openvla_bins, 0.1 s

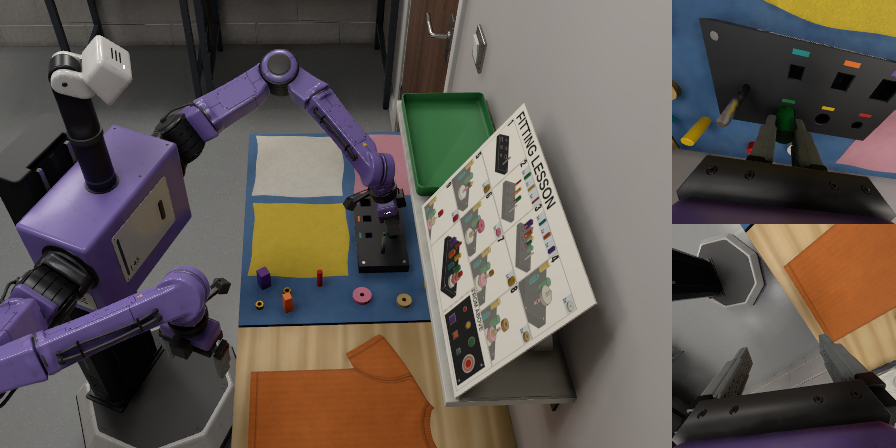R -255 250 1259, -2 66 75, 92 30 -23, 94. L 147 5 1732, 25 63 74, -5 -75 66, 25. Base. Camera 1367, 2 -66 -75

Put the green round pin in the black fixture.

128 128 128 128 128 128 255 128 129 129 128 128 128 0 128 128 128
